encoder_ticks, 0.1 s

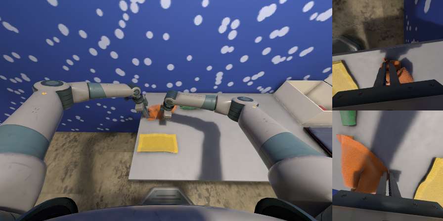R joints 68 17 -90 87 65 -69 -18, 633 25 18, 14 21 -97, -99 0 -14, 8. L joints 81 30 -108 81 93 -56 -40, 665 143 17, 0 -21 -98, 100 0 0, 10. Torso joints 749. Base. Head 0 49. Camera 135 1 691, 66 0 -75, 0 -100 0
2817,2244,1028,3040,2784,1267,1839,8,2966,2385,817,2969,3108,1405,1591,10,749,0,0,2048,2049,2602

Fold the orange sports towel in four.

2816,2246,1027,3045,2782,1266,1842,5,2964,2385,817,2967,3108,1406,1588,6,748,0,0,2048,2049,2601
